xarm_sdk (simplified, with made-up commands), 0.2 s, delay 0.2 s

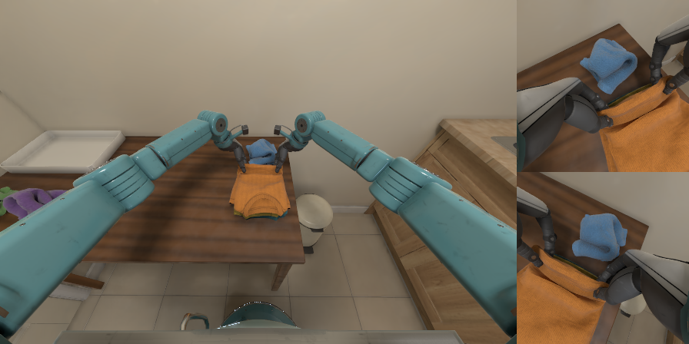R 602 -72 860, -44 35 -83, 88 0 -47, 3, tips 13 37 124, 21 53 125, 5 57 125. L 602 55 860, -44 -34 -83, -88 0 47, 2, tips 14 -36 125, 22 -52 126, 9 -54 126. Base. Head 0 49. Camera 149 0 1353, 66 0 -75, 0 -100 0
right.set_servo_cartesian([601.7, -71.8, 860.0, -150.5, -17.7, 80.1])
right.set_gripper_position(26)
right.move_thumb(13.0, 37.1, 124.2)
right.move_index(21.0, 53.2, 125.2)
right.move_middle(5.2, 56.9, 124.7)
left.set_servo_cartesian([602.0, 54.6, 860.3, 150.5, -17.4, -80.4])
left.set_gripper_position(20)
left.move_thumb(13.7, -35.7, 124.5)
left.move_index(21.7, -51.5, 125.5)
left.move_middle(9.4, -54.4, 125.7)
base.move(0.0, 0.0, 0.0)
head.move(0.0, 48.7)

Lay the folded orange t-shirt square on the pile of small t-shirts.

right.set_servo_cartesian([598.2, -71.5, 861.3, -150.5, -17.7, 80.1])
right.set_gripper_position(0)
right.move_thumb(15.0, 38.0, 123.2)
right.move_index(21.1, 57.2, 124.3)
right.move_middle(4.3, 60.0, 124.8)
left.set_servo_cartesian([599.1, 54.6, 862.3, 150.5, -17.4, -80.5])
left.set_gripper_position(0)
left.move_thumb(15.7, -37.7, 123.5)
left.move_index(21.7, -59.7, 125.6)
left.move_middle(5.0, -58.5, 124.8)
base.move(-0.1, 0.1, 0.0)
head.move(0.1, 48.7)
